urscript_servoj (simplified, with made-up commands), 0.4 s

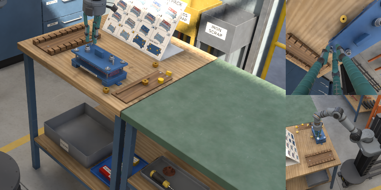R joints -3 44 41 87 -14 63 120, 534 -251 976, 0 5 -100, 0 -100 -5, 25. Torso joints 818. Base. Camera -559 -1476 1812, 64 52 -57, 68 -73 10
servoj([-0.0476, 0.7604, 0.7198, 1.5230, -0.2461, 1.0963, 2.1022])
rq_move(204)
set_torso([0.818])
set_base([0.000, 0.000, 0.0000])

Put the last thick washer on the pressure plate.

servoj([-0.0312, 0.7465, 0.7439, 1.4929, -0.2479, 1.1009, 2.0989])
rq_move(222)
